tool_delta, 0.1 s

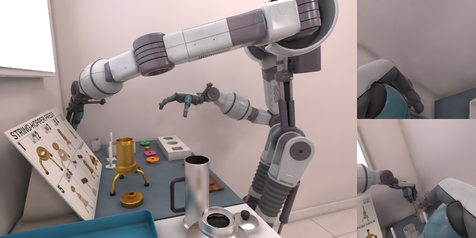R -28 162 1109, -50 52 -69, -87 -30 40, 119, tips 21 -14 152, 30 130 154, 6 130 155. L -542 251 1055, -27 96 -5, 62 14 -77, 6, tips 22 -44 153, 30 -72 155, 5 -68 155. Base. Camera 1192, 0 19 98, 100 1 0

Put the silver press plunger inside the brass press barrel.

R500500500t500500500i500500500m500500500 L500500500500500500494t501491497i500510498m501503498 B500500500
